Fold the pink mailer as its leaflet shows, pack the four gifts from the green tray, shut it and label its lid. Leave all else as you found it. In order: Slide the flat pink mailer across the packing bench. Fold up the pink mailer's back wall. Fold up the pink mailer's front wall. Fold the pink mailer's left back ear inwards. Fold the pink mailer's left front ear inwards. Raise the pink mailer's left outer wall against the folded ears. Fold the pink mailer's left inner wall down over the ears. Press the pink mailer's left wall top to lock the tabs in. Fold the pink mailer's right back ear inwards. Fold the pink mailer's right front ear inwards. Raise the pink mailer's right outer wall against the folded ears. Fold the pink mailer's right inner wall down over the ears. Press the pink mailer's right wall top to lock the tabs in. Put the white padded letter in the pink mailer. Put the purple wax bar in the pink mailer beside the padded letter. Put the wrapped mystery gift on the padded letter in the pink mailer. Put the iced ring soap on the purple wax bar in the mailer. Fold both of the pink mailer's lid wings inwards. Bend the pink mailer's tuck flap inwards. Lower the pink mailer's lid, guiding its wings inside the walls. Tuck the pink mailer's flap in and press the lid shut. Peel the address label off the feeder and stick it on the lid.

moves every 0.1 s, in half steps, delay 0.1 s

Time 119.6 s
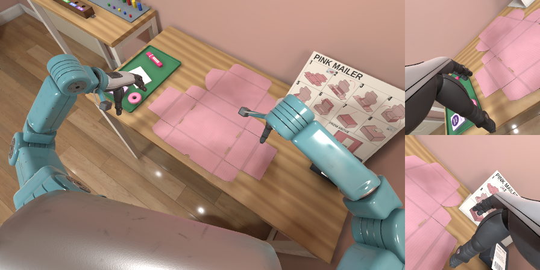C563 R556631325500600500555500584096t515488623i521606624m504606625e590601252 L447637351500600500445500416096t515512623i521394624m504394625e385636306

hold
B499504500
B496514499
B492527498
B488539497
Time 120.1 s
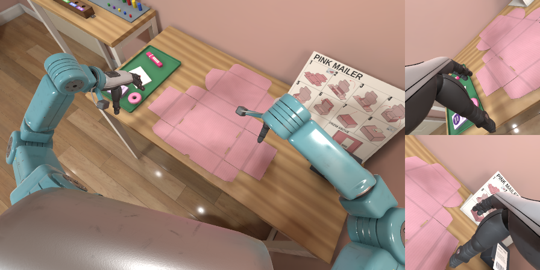C563 R551631327500600500555500584096t515488623i521606624m504606625e584601253 L442637353500600500445500416096t515512623i521394624m504394625e379636308

B486549497
B484554497
B484556496
B484554496
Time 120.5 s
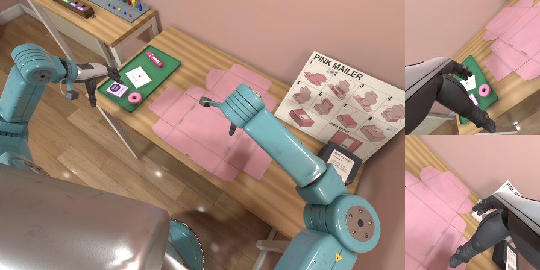C563 R528631333500600500556500583096t515488623i521606624m504606625e561601259 L419637361500600500444500417096t515512623i521394624m504394625e357636316

B486548497
B489540497
B492529498
B495515499
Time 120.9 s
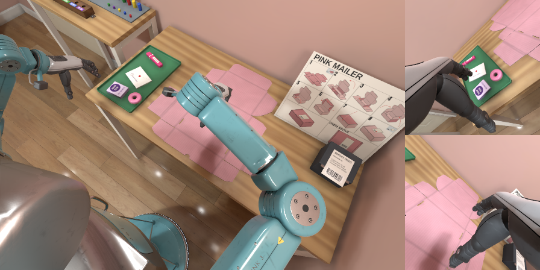C563 R511631339500600500557500582096t515488623i521606624m504606625e543601264 L402638367500600500444500417096t515512623i521394624m504394625e339636323

hold
hold
hold
hold
